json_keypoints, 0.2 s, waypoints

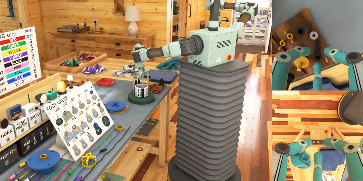R 372 -501 1170, 0 0 -100, 0 100 0, 30, tips 0 -23 146, 20 12 147, -20 12 147. L 604 141 860, 0 0 -100, 87 50 0, 34, tips 0 25 147, 22 -12 147, -22 -13 147. Base. Camera -1099 1510 1601, 73 -58 -36, -62 -78 -1
{"right": {"points": [372.3, -500.9, 1290.2, 372.1, -525.6, 1170.1, 372.2, -475.7, 1170.2], "thumb": [0.0, -22.7, 146.2], "index": [20.0, 11.6, 146.5], "middle": [-20.0, 11.6, 146.5]}, "left": {"points": [603.4, 140.6, 979.6, 626.9, 154.3, 859.7, 580.3, 127.3, 859.6], "thumb": [0.0, 24.6, 146.7], "index": [21.6, -12.4, 146.7], "middle": [-21.8, -12.7, 147.2]}, "base": [0.0, 0.0, 0.000]}

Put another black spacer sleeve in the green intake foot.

{"right": {"points": [372.2, -500.6, 1290.3, 372.0, -525.5, 1170.3, 372.1, -475.4, 1170.3], "thumb": [0.0, -22.8, 146.2], "index": [19.4, 11.0, 147.1], "middle": [-19.5, 11.0, 147.0]}, "left": {"points": [603.4, 140.6, 979.8, 617.8, 149.0, 859.8, 589.5, 132.6, 859.8], "thumb": [0.0, 12.6, 146.7], "index": [10.5, -6.4, 146.7], "middle": [-10.8, -6.7, 146.2]}, "base": [0.1, -0.2, 0.000]}
